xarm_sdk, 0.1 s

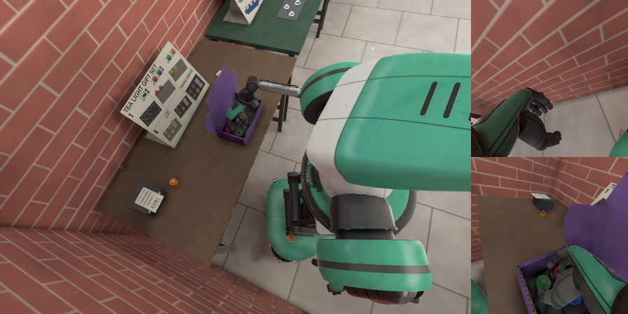R 347 -331 888, -8 32 -94, 96 28 1, 29, tips 15 17 124, 15 77 125, 6 44 74, -10 41 66, -21 39 59. L -69 332 503, -2 -1 -100, -1 -100 1, 46, tips 15 -16 125, 21 -77 125, 4 -77 125, -12 -78 122, -27 -79 109. Base. Camera 221 174 1784, 14 -37 -92, -99 -2 -14
right.set_servo_cartesian([346.9, -331.3, 888.0, 179.5, -19.2, 106.4])
right.set_gripper_position(254)
right.move_thumb(15.0, 16.5, 124.0)
right.move_index(15.4, 76.6, 125.3)
right.move_middle(6.4, 43.8, 74.3)
right.move_ring(-10.2, 40.6, 65.9)
right.move_little(-21.2, 39.3, 59.0)
left.set_servo_cartesian([-68.9, 332.3, 502.7, 179.6, 1.2, -0.4])
left.set_gripper_position(408)
left.move_thumb(15.0, -16.2, 124.7)
left.move_index(21.0, -77.2, 125.4)
left.move_middle(4.1, -77.3, 125.3)
left.move_ring(-12.4, -78.0, 121.6)
left.move_little(-27.5, -79.5, 109.1)
base.move(0.0, 0.0, 0.0)

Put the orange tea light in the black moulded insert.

right.set_servo_cartesian([348.6, -324.3, 924.0, 179.5, -19.3, 106.4])
right.set_gripper_position(257)
right.move_thumb(15.1, 16.3, 124.0)
right.move_index(15.4, 76.1, 125.3)
right.move_middle(6.4, 43.8, 74.4)
right.move_ring(-10.3, 40.5, 65.2)
right.move_little(-21.3, 39.3, 59.8)
left.set_gripper_position(410)
left.move_thumb(15.1, -16.0, 124.7)
left.move_index(20.9, -77.6, 125.5)
left.move_middle(4.1, -77.4, 125.3)
left.move_ring(-12.5, -77.5, 121.6)
base.move(-0.1, 0.0, 0.0)
